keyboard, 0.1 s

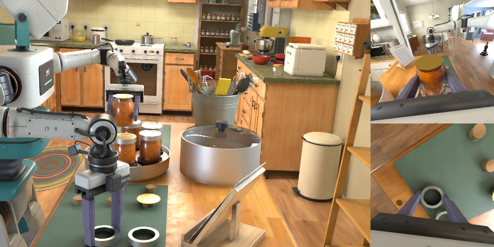R -172 538 959, 0 100 0, 60 0 80, 73. L -187 360 1401, 7 34 -94, -100 0 -8, 72. Camera 561, 1 26 97, 100 -5 0

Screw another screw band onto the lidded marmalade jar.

R> x39 L> x10
